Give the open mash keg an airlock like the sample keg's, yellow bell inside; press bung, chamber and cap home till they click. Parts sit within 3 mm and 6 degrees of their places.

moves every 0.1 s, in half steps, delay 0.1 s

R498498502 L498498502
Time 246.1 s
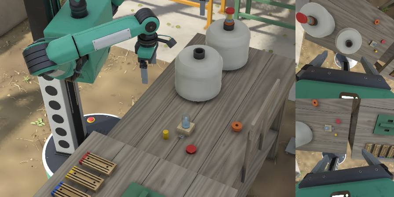C541 R492756578500600499474499403110e404717551 L553756688500600500474500403110e507715769

B500500496
B500500485
B500500471
B500500457
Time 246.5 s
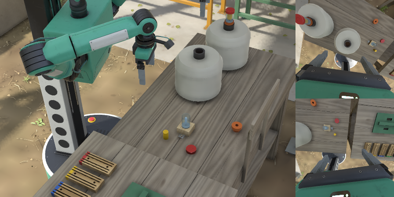C541 R489756576500600499471499404110e402716551 L553756684500600500471500404110e508715767

B500500446
B500500437
B500500431
B500500429
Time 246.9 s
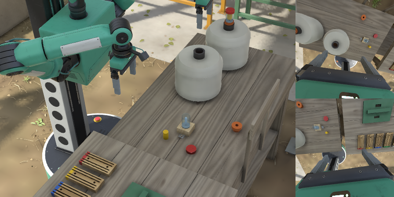C541 R464756561500600499453499412110e372717554 L548756654500600500453500412110e522715743

B500500430
B500500434
B500500441
B500500451
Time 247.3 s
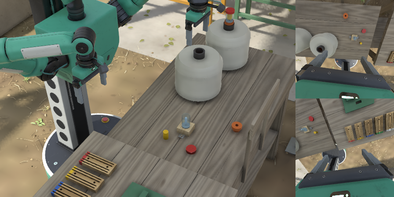C541 R436756551500600499436500423110e345717563 L537756625500600500436500423110e529715718

B500500463
B500500477
B500500491
hold
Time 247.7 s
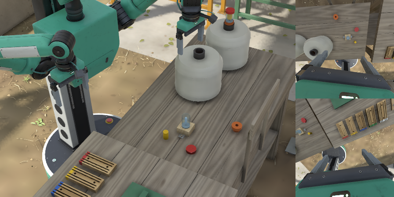C541 R425756549500600499430500428110e336717568 L532756615500600500430500428110e531715708

hold
hold
hold
L506512501500498500460
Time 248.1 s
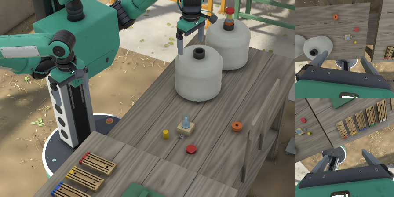C541 R426756549500600499430499428110e335717568 L532756615500600500430500428110e531715708

L518530500
L534552496500496500500
L546568495500494500500
L554578494500492500500e525534491
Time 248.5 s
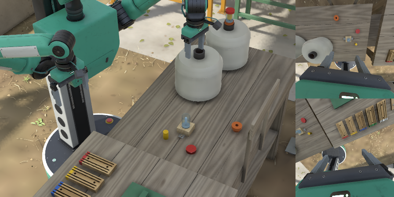C541 R426756549500600499430499428110e335717568 L539767614500600500433500426070e535720707

L559582491498492500500e523534487
L559584491498492500500
L561586491500494498500
L561584491500494498500
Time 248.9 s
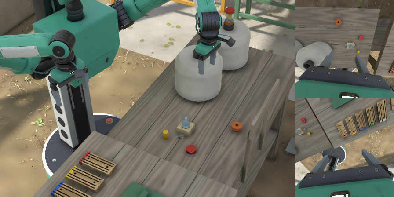C541 R426756549500600499430499428110e335717568 L550783612499600500437500423070e539726706

L561584491500492500500e522544477
L562584493500492500500e519544474
L559584491498492498500e517548474
L557586492498492498500e517552472
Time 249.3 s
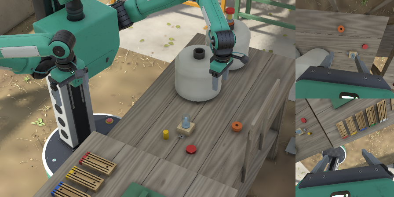C541 R426756549500600499430499428110e335717568 L566805609500600500442500419070e545738700

L555586492500492500500e517556468
L551588492500492500500e514556466
L549592492500494498500e515568470
L544594493500494498500e516580478
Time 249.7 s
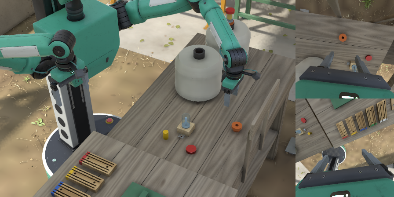C541 R426756549500600499430499428110e335716568 L578825607500600501446500416070e549751694

L538594496498492500500e513576474
L526586497498492500500
L514574498500494498500
L506554501
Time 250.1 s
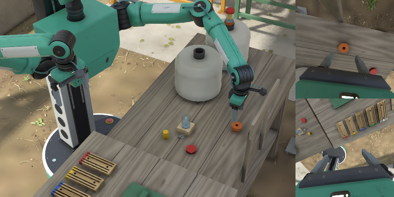C541 R426756549500600499430499428110e335717568 L584845606499600500451500413070e551764690

L502536502
L500516502
L498504502
hold
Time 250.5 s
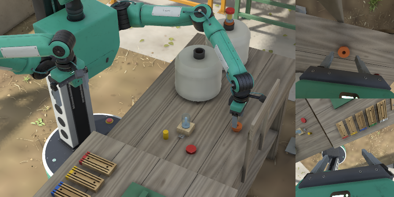C541 R426756549500600499430499428110e335717568 L584850606500600500451500413070e551767689

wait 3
L498496502
hold
hold
L498498502
hold
L498500502
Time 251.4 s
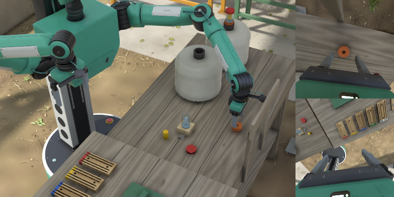C541 R426756549500600499430499428110e335717568 L584849606500600500451500413070e551767689

L500508504
L500518504
L502530504
L502538504
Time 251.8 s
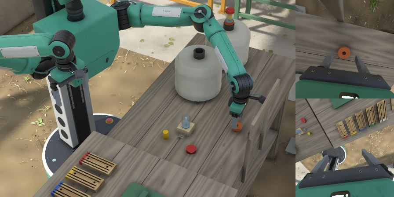C541 R426756549500600499430499428110e335717568 L585854606500600500451500413070e551769689

L501534506
L500522504
L500508504498498500500
hold
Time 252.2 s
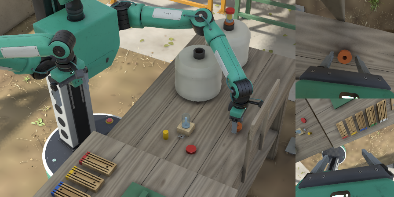C541 R426756549500600499430499428110e335717568 L585859606500600500451500413070e551772688

hold
L498498500
hold
hold
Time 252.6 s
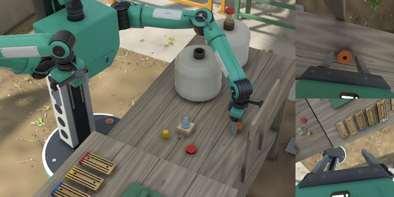C541 R426756549500600499430499428110e335717568 L585859606500600500452499412070e551773689

L500498502500500500460
L500498502500500500460
L498498502500500500460
L498498502500500500460
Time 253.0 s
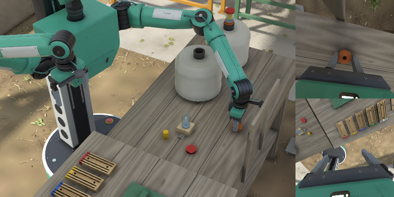C541 R426756549500600499430499428110e335717568 L585859606500600500452500412043e551773688

L498498502500500500490
L500498502500500500490
L500498502500500500490
hold
L498498502
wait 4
L498482502
L498464504500502498500e498478500
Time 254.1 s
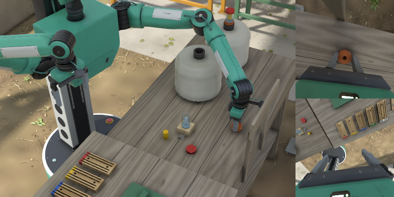C541 R426756549500600499430499428110e335717568 L585859606500600500452500412043e551773688

L495436507500504500500e497462508
L489416511500506500500
L482404522500508500500
L474402533500508500500
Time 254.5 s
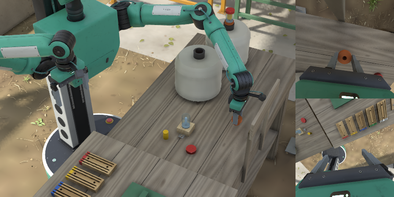C541 R426756549500600499430499428110e335717568 L584847608500600500449500414043e551764692

L464406542500506502500
L457414551500506502500e499444561
L450424560500508502500
L445430567500508500500
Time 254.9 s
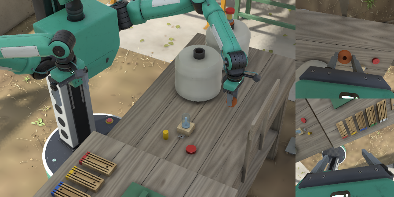C541 R426756549500600499430499428110e335717568 L575825618500600499444500417043e552749709

L442438571502508500500
L440446573502508502500e492470575
L438452575500506502500e490474576
L434456578500506502500e491482580
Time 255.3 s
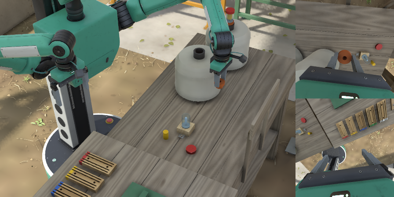C541 R426756549500600499430499428110e335717568 L563812633501600499439500421043e550742728

L433462580500508502500e489490578
L433466580502508502500
L431470580502508502500
L432474578502506502500e486506574
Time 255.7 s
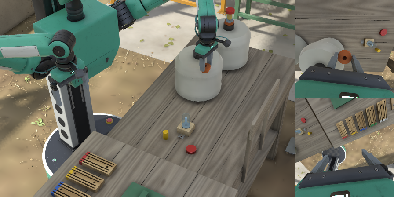C541 R426756549500600499430499428110e335717568 L548804650500600500435500424043e547741746

L440478571500506502500e485506564
L448482560500506500500e488510554
L461488547e490510537
L473492531502502502500
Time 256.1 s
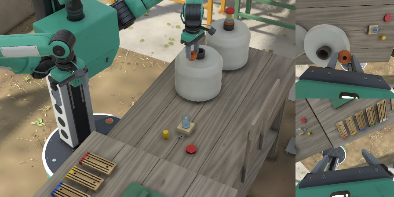C541 R426756549500600499430499428110e335717568 L536799664501600499431500427043e544743759

L486496516
hold
hold
hold
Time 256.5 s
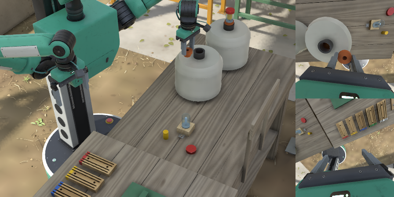C541 R426756549500600499430499428110e336717568 L534799667500600500431500428043e544743760

L507498509
L518500520
L532502533
L543504541
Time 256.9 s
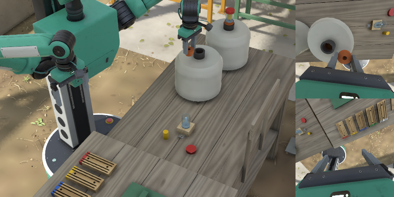C541 R426756549500600499430499428110e335717568 L538799671500600500431500428043e543747764

L547504545e493532541
L543506543e492528535
L532506533e493520527
L520506520
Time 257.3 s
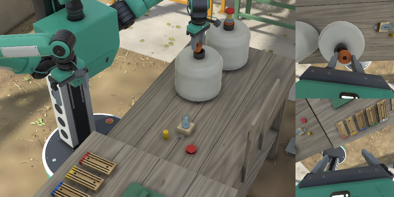C541 R426756549500600499430499428110e335717568 L547801680500600500431499428043e542754773

L509508509
L500512504
L498514502
L498512500
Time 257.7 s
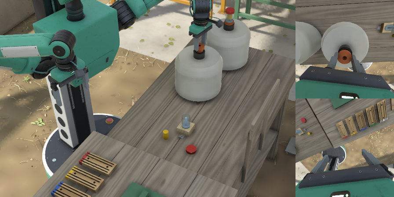C541 R426756549500600499430499428110e336717568 L549803681500600500431500428043e542755774

L498506500
hold
hold
L498508502
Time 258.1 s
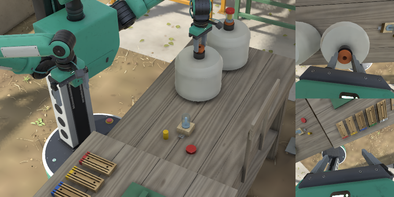C541 R426756549500600499430499428110e336717568 L549805681500600500431500428043e542756774

L498518502
L498524502e508524499
L498526502e508522499
L498536502
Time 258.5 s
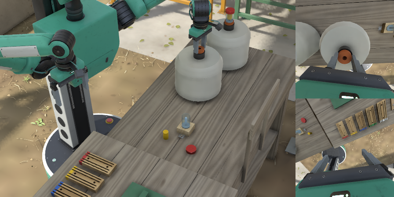C541 R425756549500600499430499428110e336716568 L549807681501600500431500428043e543759774

L498544504
L498544504
hold
hold
L498528504
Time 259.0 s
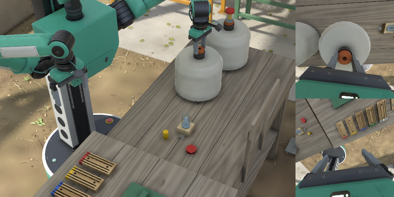C541 R425756549500600499430499428110e336716568 L549808681501600499431500428043e543759774

L498516504
L498506504
L498496504
L498494504
